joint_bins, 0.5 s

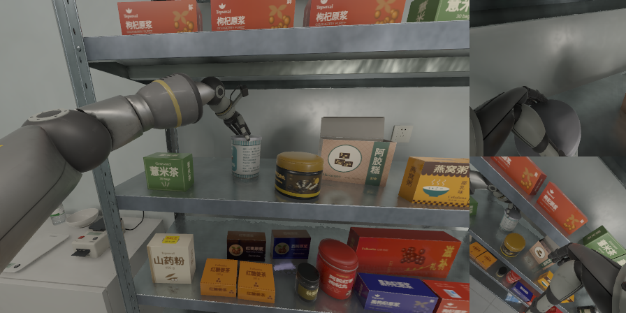R joints -2 141 58 71 124 -105 26, 338 -268 378, 0 0 -100, 100 0 0, 81, tips 13 -10 103, 18 89 104, 3 90 105, -11 90 102, -24 88 86. L joints 115 18 -92 56 99 -57 51, 698 8 145, 8 -53 -85, -100 -2 -9, 81, tips 13 17 100, 18 -87 104, 4 -99 100, -11 -99 97, -24 -90 84. Torso joints 358. Camera 135 8 212, 97 8 -25, 8 -100 0

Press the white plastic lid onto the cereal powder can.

128 128 128 128 128 128 128 255 128 128 128 128 128 128 128 128 128 128 128 128 128 128 128 128 128 128 128 128 128 128 252 127 124 129 128 130 130 128 132 130 128 129 128 128 128 128 128
